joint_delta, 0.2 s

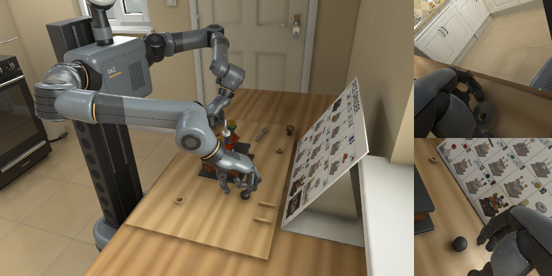R joints 86 64 -87 78 110 -45 -14, 716 -229 77, 0 0 -100, 76 65 0, 39, tips 17 19 123, 26 75 124, 6 74 124, -13 40 66. L joints 62 76 -65 124 118 -61 -58, 427 120 12, -1 1 -100, 33 94 0, 29, tips 17 -15 108, 27 -78 109, 6 -44 74, -13 -40 66. Torso joints 584. Base. Camera 1003 -778 610, -48 71 -52, 85 53 -7

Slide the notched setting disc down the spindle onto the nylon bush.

R501500500500500500501499t500500500i500500500m500500500r500500500 L500500499500498501500493t500495500i500505500m500500500r500500500 B500500500
